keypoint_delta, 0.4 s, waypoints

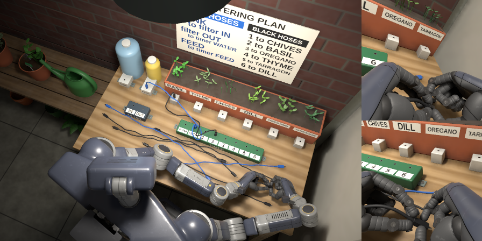R 372 1472 356, -59 79 17, 28 0 96, 2, tips 17 35 106, 19 57 107, 6 45 62, -10 43 56, -22 42 51. L 354 1450 358, 87 43 -23, -27 3 -96, 3, tips 15 -36 124, 24 -54 124, 6 -55 125, -10 -41 61, -21 -40 55. Base. Camera 2372, -1 91 42, 100 2 0

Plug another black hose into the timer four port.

R500500500498500494501500506t500495500i500505500m500500500r500499500l501499501 L500500500502500504500500496t500496499i500501500m500502499r500500501l500500500 B500500500
